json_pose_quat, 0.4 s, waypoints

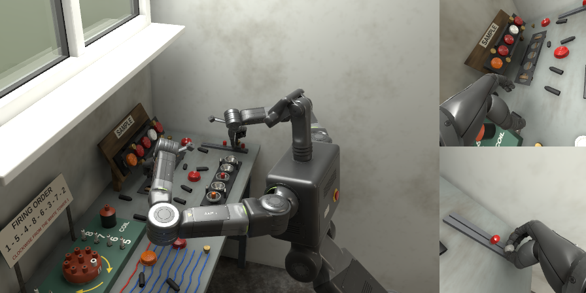R 510 -449 41, 1 -6 -100, 23 -97 6, 10, tips 15 33 124, 24 59 125, 6 58 125, -10 40 60, -21 40 54. L 540 121 154, 0 0 -100, -87 50 0, 74, tips 15 -2 124, 24 -91 125, 6 -91 125, -10 -40 66, -21 -39 60. Base. Camera -294 1261 1132, 39 -77 -51, -88 -47 2
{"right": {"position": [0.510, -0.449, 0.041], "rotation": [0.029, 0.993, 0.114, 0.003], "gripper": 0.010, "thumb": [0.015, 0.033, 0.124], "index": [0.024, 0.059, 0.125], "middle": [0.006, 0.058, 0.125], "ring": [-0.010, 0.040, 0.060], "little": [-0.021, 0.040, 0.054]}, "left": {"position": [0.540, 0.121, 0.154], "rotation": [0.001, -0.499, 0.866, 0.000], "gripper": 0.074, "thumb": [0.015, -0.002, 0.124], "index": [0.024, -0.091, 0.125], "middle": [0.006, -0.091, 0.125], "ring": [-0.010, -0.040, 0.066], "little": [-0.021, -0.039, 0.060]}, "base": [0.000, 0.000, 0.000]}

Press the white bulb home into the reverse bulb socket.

{"right": {"position": [0.510, -0.448, 0.058], "rotation": [0.028, 0.992, 0.127, 0.003], "gripper": 0.000, "thumb": [0.017, 0.048, 0.118], "index": [0.022, 0.051, 0.122], "middle": [0.006, 0.049, 0.121], "ring": [-0.010, 0.041, 0.057], "little": [-0.021, 0.040, 0.053]}, "left": {"gripper": 0.075, "index": [0.024, -0.092, 0.125]}}
